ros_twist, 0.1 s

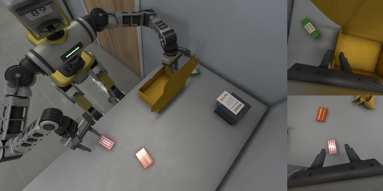R 429 -226 129, 45 9 -89, 21 -98 0, 61. L 479 330 85, 31 -2 -95, -7 -100 0, 28. Base. Camera 683 -156 785, -31 32 -90, 77 63 -4

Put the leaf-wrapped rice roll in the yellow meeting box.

right_twist: {linear: {x: 0.000, y: 0.000, z: 0.000}, angular: {x: 0.00, y: 0.00, z: 0.00}}
right_gripper: {position: 0.061}
left_twist: {linear: {x: -0.001, y: 0.000, z: -0.055}, angular: {x: 0.00, y: 0.00, z: 0.00}}
left_gripper: {position: 0.028}
cmd_vel: {linear: {x: 0.000, y: 0.000}, angular: {z: 0.00}}
